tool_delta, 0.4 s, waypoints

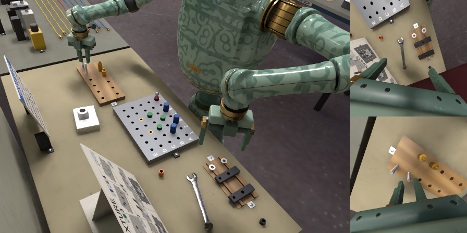R -354 718 1083, -1 100 1, 98 1 -20, 26. L 194 575 500, 1 100 0, 99 -1 -10, 110. Base. Camera 1681, 7 69 72, 99 -10 0

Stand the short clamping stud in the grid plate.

R499502555500500501500 L500500500 B500500500
